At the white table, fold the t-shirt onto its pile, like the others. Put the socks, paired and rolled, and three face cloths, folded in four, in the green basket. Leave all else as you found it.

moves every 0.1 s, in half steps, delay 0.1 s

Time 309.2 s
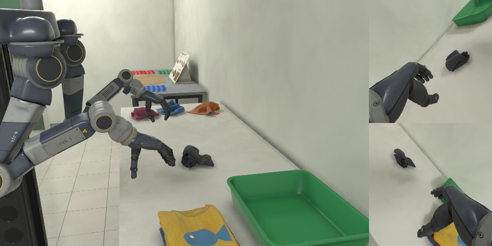C518 R473609472512599506585487551096t515488623i521606624m504606625r487607621l473601604e379596430 L468607596521598499403521509044t515483624i521424625m504424626r488423621l473421610e387604556

R531486579502516497500 L471480576500484496500
R529488580502514497500 L472484574500486496500e513498532
R528490582500514496500 L472486570499486497500
R527492584500516496500 L474488564499486497500
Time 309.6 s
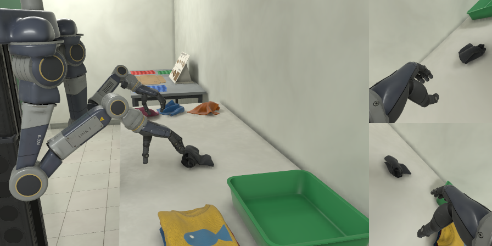C518 R480606490515599506590484541096t515488623i521606624m504606625r487607621l473601604e393602440 L462603614523597501403523498044t515483624i521424625m504424626r488423621l473421610e391604562

R529494585500516496500 L478490557500488496500
R529498585500516496500 L481492549500490496500
R526498585500516496500 L484492540499492497500
R525500584502516497500 L490494522
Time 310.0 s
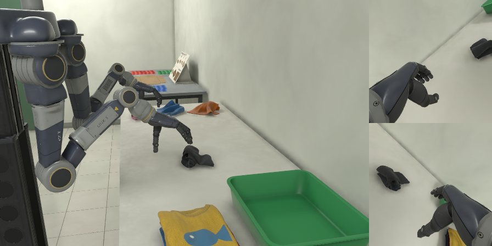C518 R486605507518598504593482531096t515488623i521606624m504606625r487607621l473601604e405604454 L458602625526597503404526491044t515483624i521424625m504424626r488423621l473421610e394603568

R525504584503514495500 L497498505
R524506582502514494500e521486568
R522508581500514496500
R521510579502514497500
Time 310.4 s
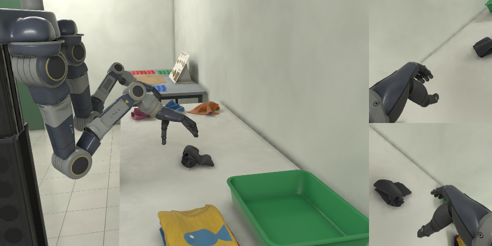C518 R493606529522598502596478518096t515488623i521606624m504606625r487607621l473601604e411602469 L457601628526597503404526489044t515483624i521424625m504424626r488423621l473421610e395603570

R520514577502514497500
R519518571502514497500
R515520566502512497500
R512522562502512497500
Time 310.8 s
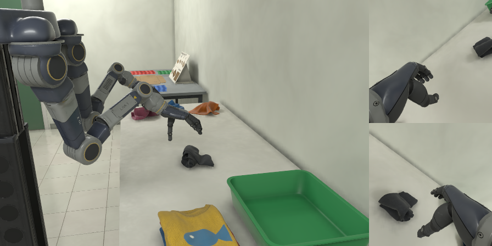C518 R498610546524597500597476507096t515488623i521606624m504606625r487607621l473601604e416597483 L457601628526597503404526489044t515483624i521424625m504424626r488423621l473421610e395603570

R511524557502512497500
R508528550502510497500
R505532544502508497500
R503532533502508497500
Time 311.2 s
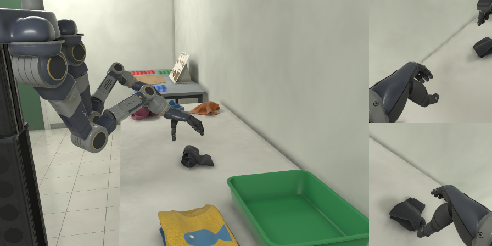C518 R500616559526597499597474499096t515488623i521606624m504606625r487607621l473601604e419592493 L457601628526597503404526489044t515483624i521424625m504424626r488423621l473421610e395603570

R501530524501506498500
R499518513
R499504502
hold
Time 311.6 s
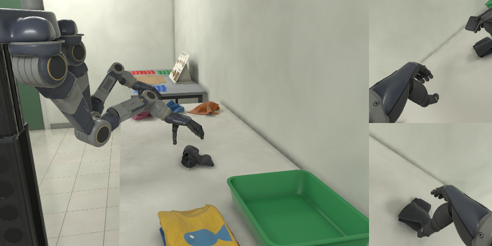C518 R501621563527596498596473495096t515488623i521606624m504606625r487607621l473602604e421588497 L457601628526597503404526489044t515483624i521424625m504424626r488423621l473421610e395603569

hold
hold
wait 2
R499498497500502500500 L498498496
hold
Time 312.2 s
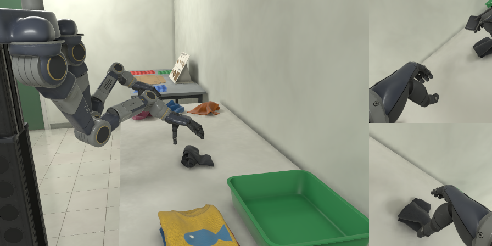C518 R501621563527596499596473495096t515488623i521606624m504606625r487607621l473602604e421588497 L457601628526597503404526489044t515483624i521424625m504424626r488423621l473421610e395603570

hold
L499498497
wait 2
R498524496
R499552494501498503500
R499562494
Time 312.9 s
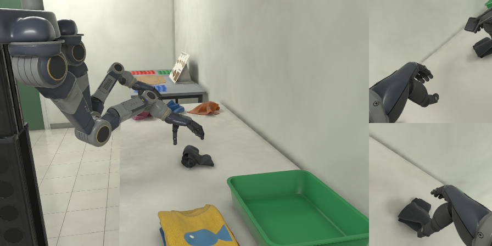C518 R501623563527596498596473495096t515488623i521606624m504606625r487607621l473602603e421588497 L457601628526597503404526489044t515483624i521424625m504424626r488423621l473421610e394603569

R499556497502500504500
R499542497
R499526497500500504500
R499520497500500504500
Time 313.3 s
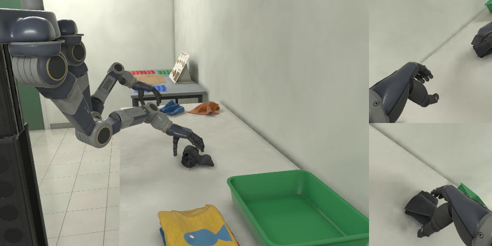C518 R501636563524597499597476495096t515488623i521606624m504606625r487607621l473602603e422589496 L457601628526597503404526489044t515483624i521424625m504424626r488423621l473421610e394603569

R499518497502500504500
R499512497
hold
R499498497500500500500
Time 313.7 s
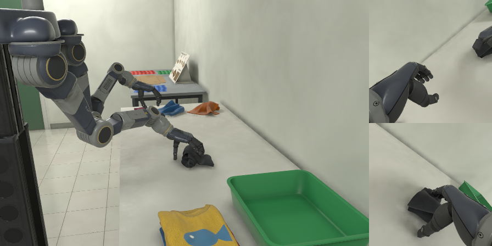C518 R501640563521598499598479495096t515488623i521606624m504606625r487607621l472603603e423588496 L457601628526597503404526489044t515483624i521424625m504424626r488423621l473421610e394603569

hold
Rt500506502i500495501m500497500r500496500l500497501
Rt500517502i500486501m500489500r500488500l500491505
Rt500517501i500485501m500488500r500487500l500489505
R498498499499500502500i500488500m500488500r500487500l500489503
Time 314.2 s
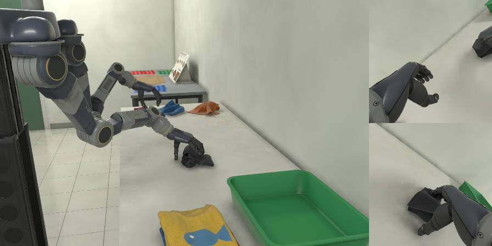C518 R501640563521598499598479495091t515494624i521599625m504602625r487602621l473598606e423588496 L457601628526597503404526489044t515483624i521424625m504424626r488423621l473421610e394603569

Rt500510500i500488500m500488500r500487500l500490502
R499500497t500513500i500489500m500488500r500487500l500487500
Rt500513500i500489500m500488500r500488500l500488500
R498500499t500510500i500488500m500488500r500488500l500489500
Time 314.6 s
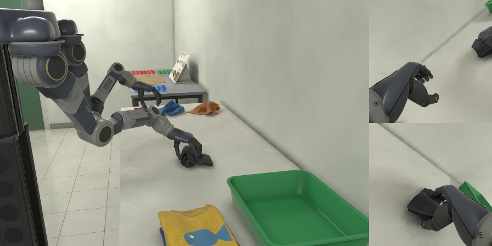C518 R501640563520598499598480495057t515511625i521582626m504585625r487584621l473582609e424588497 L457601628526597503404526489044t515483624i521424625m504424626r488423621l473421610e394603569

R498500499t500509500i500488500m500488500r500488500l500488500
R498498499502500501500t500509500i500487500m500488500r500488500l500490500
R499500497t500510500i500494500m500488500r500490500l500495500
Rt500504500i500494500m500495500r500495500l500497500
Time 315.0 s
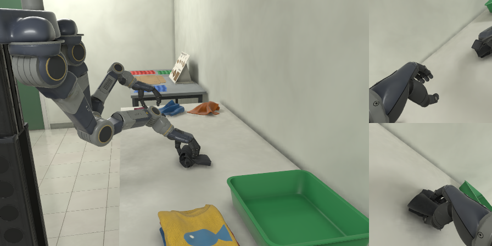C518 R501640563520598499598480495030t515524625i521568626m504570625r487569621l473567609e424588497 L457601628526597503404526489044t515483624i521424625m504424626r488423621l473421610e394603569

R499500497499500502500t500505500m500495500r500497500
R498500499t500503499i500497499m500499499r500494500l500495500
Rt501508498i500495498m500497499r500494500l500495500
Rt501512497i500492498m500496499r500494500l500495500
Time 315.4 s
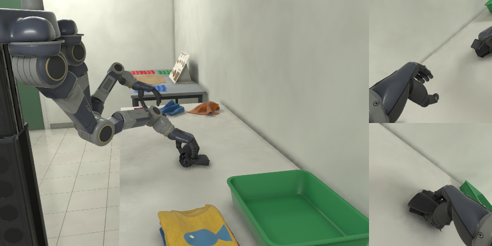C518 R502641563519598499598481495020t515529625i521563626m504564626r487562622l472563609e424587497 L457601628526597503404526489044t515483624i521424625m504424626r488423621l473421610e394603569

Rt501512497r500497500
hold
Rm500497499r500498500l500499500
Rt501507498l500499500
R498502496t501504499i499496499
Rt501503499
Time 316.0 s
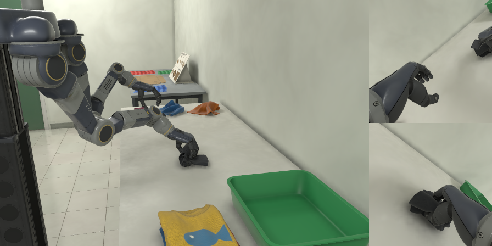C518 R501641563519598499598481495013t515533624i521561625m504562625r487557622l472558609e424587497 L457601628526597503404526489044t515483624i521424625m504424626r488423621l473421610e394603569

Rt500502500i500497500m500498500
R498500499t500502500m500499500
Rr500498499l500499500
Rm500498499
Rr500497499l500499500
Rm500498500
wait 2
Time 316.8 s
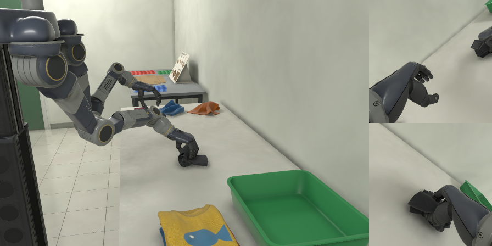C518 R501641563519598499598481495015t515530625i521560626m504561626r487555622l472556609e424587497 L457601628526597503404526489044t515483624i521424625m504424626r488423621l473421610e394603569

R499488494500502504500l500499500
R500474493500502507500
R500466496503500507500
R500462493502500508500
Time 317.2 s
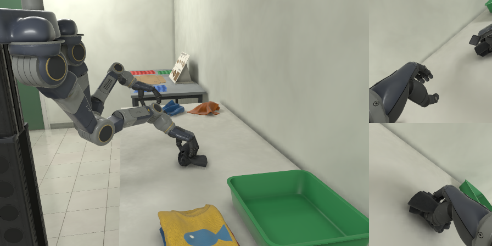C518 R501637562516599499599484494015t515530625i521560626m504560626r487554622l472555609e424587497 L457601628526597503404526489044t515483624i521424625m504424626r488423621l473421610e394603569

R501452491501504510500
R504442490501508510500e502484520
R505438489501508510500
R505438489500506512500
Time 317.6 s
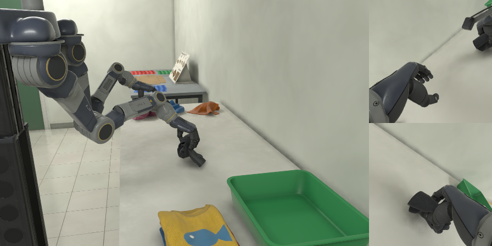C518 R502627561508600500599492491015t515530625i521560626m504560626r487554622l472555609e424586499 L457601628526597503404526489044t515483624i521424625m504424626r488423621l473421610e394603569

R503438488501508513500
R503442488502508511500
R503464492
R499488497
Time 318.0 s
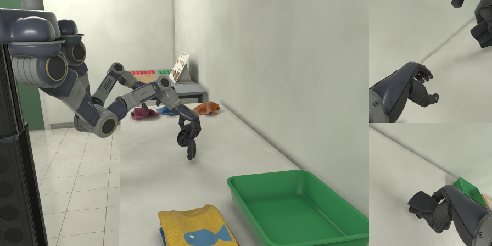C518 R503614559500600501599500486015t515530625i521560626m504560626r487554622l472555609e426582503 L457601628526597503404526489044t515483624i521424625m504424626r488423621l473421610e395603569

hold
hold
R497498498500500500500
B501499500
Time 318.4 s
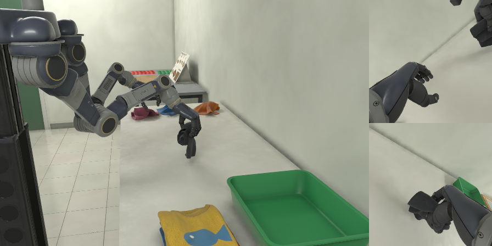C518 R502614559500600500599500486015t515530625i521560626m504560626r487554622l472555609e426581503 L457601628526597503404526489044t515483624i521424625m504424626r488423621l473421610e395603569

R499498497 B508493500
B520483500
L504498493502500501500 B530474500
B536469500
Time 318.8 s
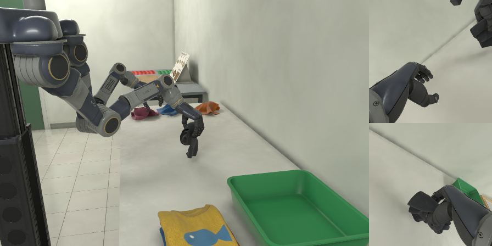C518 R508613556500600500599500486015t515530625i521560626m504560626r487554622l472555609e431581501 L462601625527596503404527488044t515483624i521424625m504424626r488423621l473421610e399603567

B535470500
B528476500
L490500505 B516486500
hold
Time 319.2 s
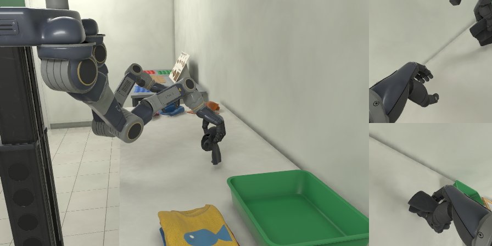C518 R527615545499600501599501485015t515530625i521560626m504560626r487554622l472555609e448581491 L481601613525597504404525489044t515483624i521424625m504424626r488423621l473421610e416603557

R485494505498500499500
hold
hold
hold
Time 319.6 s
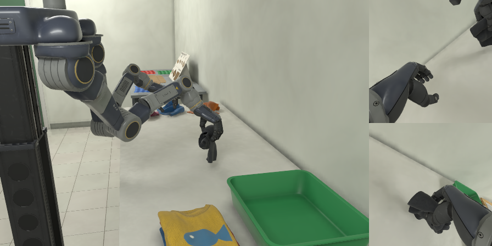C518 R523613546500600500599500486015t515530625i521560626m504560626r487554622l472555609e448581490 L478601615526596503404527488044t515483624i521424625m504424626r488423621l473421610e417603556

hold
hold
hold
hold
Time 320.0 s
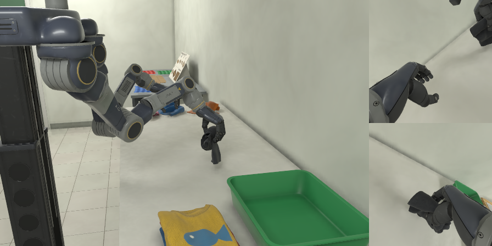C518 R525614545499600500599501485015t515530625i521560626m504560626r487554622l472555609e449581490 L480601614526597503404526489044t515483624i521424625m504424626r488423621l473421610e417603556

hold
R506490483502506501500
R516480467502512501500
R519474460503516502500
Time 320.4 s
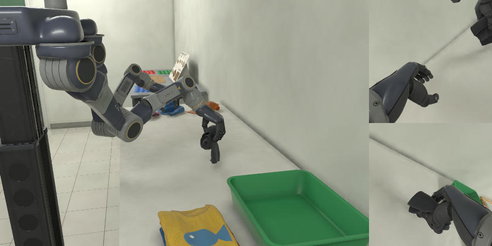C518 R526612543499600501598501482015t515530625i521560626m504560626r487554622l472555609e449581490 L480601615526597503404526489044t515483624i521424625m504424626r488423621l473421610e417603556

R519472455503518502500
R521472449502520504500
R524474444502522504500
R525474438502522504500
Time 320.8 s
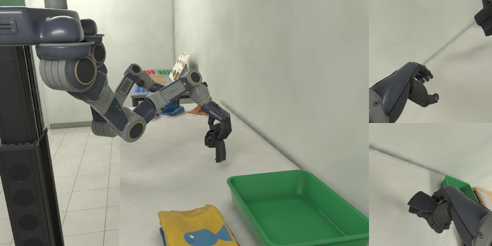C518 R531607534497600503595504469015t515530625i521560626m504560626r487554622l472555609e451581490 L480601614526597503404526489044t515483624i521424625m504424626r488423621l473421610e417603556

R527474435502524504500
R528476430503526502500
R529478428503526502500
R529480424504526505500
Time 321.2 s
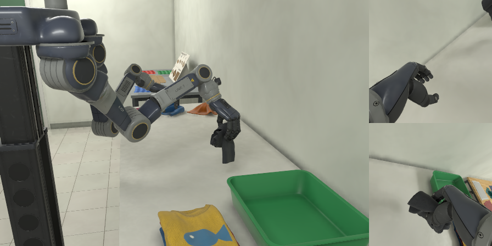C518 R537602519495600506587507451015t515530625i521560626m504560626r487554622l472555609e455580488 L480601614526597503404526489044t515483624i521424625m504424626r488423621l473421610e417603556

R531482422504528505500
R532484421502528504500
R531486418502528504500
R531488418505528503500e529486492
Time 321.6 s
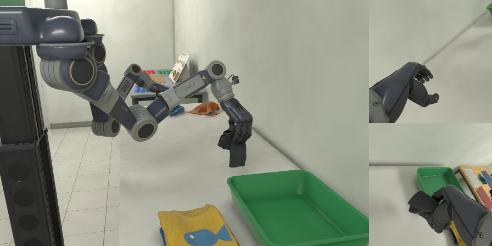C518 R543598504494599510576511436014t515530625i521560626m504560626r487554622l472555609e461578486 L480601614526597503404526489044t515483624i521424625m504424626r488423621l473421610e417603556

R531490418505528503500
R528492418502528504500
R528496418502528504500
R527498420503528502500
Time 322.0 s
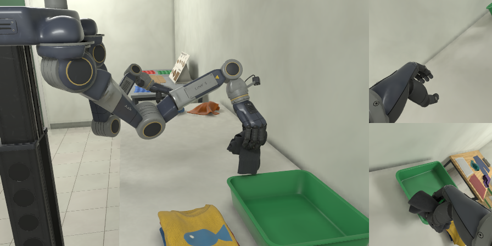C518 R551596484493599515558516420014t514530625i521560626m504560626r487554621l472555609e468576483 L480601614526597503404526489044t515483624i521424625m504424626r488423621l473421610e417603556

R526498422503526502500
R524500425504526505500
R522502429504526505500
R520504432503524502500
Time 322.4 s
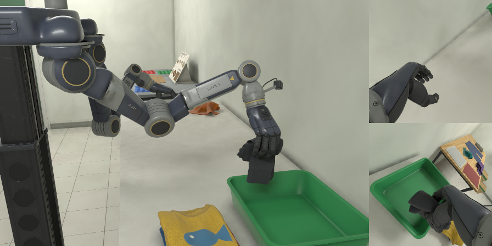C518 R557597468494598519540520411014t514530625i521560626m504560626r487554621l472555609e476572479 L480601614526597503404526489044t515483624i521424625m504424626r488423621l473421610e417603556

R517506435502520501500
R517506440502518501500
R514506445503518502500
R510510452503518502500
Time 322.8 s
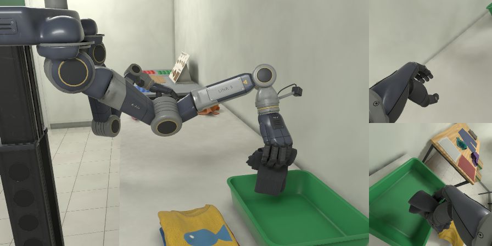C518 R562598454495597522525523406014t514530625i521560626m504560626r487554621l472555609e482569473 L480601614526597503404526489044t515483624i521424625m504424626r488423621l473421610e417603556

R507510459502514501500
R503504476500508500500
R500500493
hold
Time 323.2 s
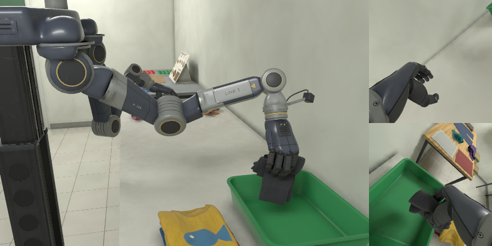C518 R564600447496597524516524404014t514530625i521560626m504560626r487554621l472555609e486568469 L480601614526597503404526489044t515483624i521424625m504424626r488423621l473421610e417603556

hold
hold
hold
hold
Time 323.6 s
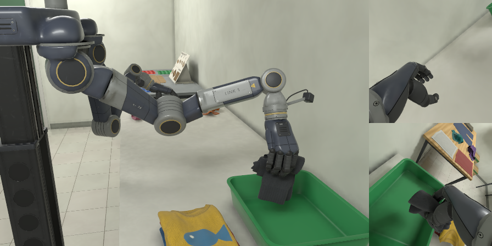C518 R564600448496597523516524404014t514530625i521560626m504560626r487554621l472555609e486568469 L480601614526597503404526489044t515483624i521424625m504424626r488423621l473421610e417603556

R503526499506500502500
R508552503512500503500
R510562504515500502500
R509560501513500501500
